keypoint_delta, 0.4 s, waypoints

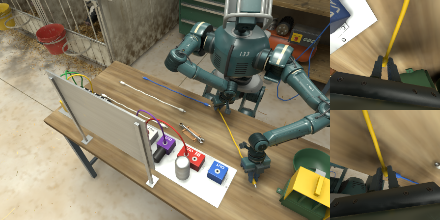R 233 1026 876, -16 95 27, -96 -8 -28, 14. L 328 1025 453, 4 95 -31, 98 3 20, 14. Base. Camera 1889, -5 76 65, 100 6 0

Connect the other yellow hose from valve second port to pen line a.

R433420533461502384490495393 L509411482440511581471508577 B500500500
